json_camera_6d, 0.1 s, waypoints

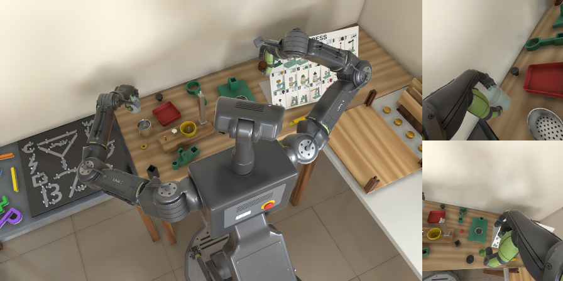R 173 -255 1249, -24 55 80, -7 -83 55, 35, tips 15 12 111, 15 82 112, 6 43 74, -10 40 66, -21 39 59. L -340 -166 1584, 7 37 93, -16 92 -36, 46, tips 15 -15 125, 24 -77 126, 6 -77 125, -10 -40 60, -21 -39 54. Base. Camera 1309, -3 -56 -83
{"right": {"position": [0.173, -0.255, 1.249], "rotation": [-0.968, -0.075, -0.238, -0.071, -0.831, 0.551], "gripper": 0.035, "thumb": [0.015, 0.012, 0.111], "index": [0.015, 0.082, 0.112], "middle": [0.006, 0.043, 0.074], "ring": [-0.010, 0.040, 0.066], "little": [-0.021, 0.039, 0.059]}, "left": {"position": [-0.340, -0.166, 1.584], "rotation": [0.984, 0.129, -0.123, -0.165, 0.919, -0.359], "gripper": 0.046, "thumb": [0.015, -0.015, 0.125], "index": [0.024, -0.077, 0.126], "middle": [0.006, -0.077, 0.125], "ring": [-0.010, -0.040, 0.060], "little": [-0.021, -0.039, 0.054]}, "base": [0.000, 0.000, 0.000]}

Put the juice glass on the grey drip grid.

{"right": {"position": [0.173, -0.255, 1.249], "rotation": [-0.968, -0.073, -0.242, -0.076, -0.831, 0.551], "gripper": 0.035, "thumb": [0.015, 0.012, 0.111], "index": [0.015, 0.081, 0.111], "middle": [0.006, 0.044, 0.073], "ring": [-0.010, 0.040, 0.065], "little": [-0.021, 0.039, 0.060]}, "left": {"position": [-0.302, -0.203, 1.535], "rotation": [0.986, 0.119, -0.117, -0.154, 0.920, -0.361], "gripper": 0.031, "thumb": [0.017, -0.038, 0.120], "index": [0.023, -0.065, 0.124], "middle": [0.006, -0.067, 0.123], "ring": [-0.010, -0.041, 0.057], "little": [-0.021, -0.039, 0.053]}, "base": [0.000, 0.000, 0.000]}
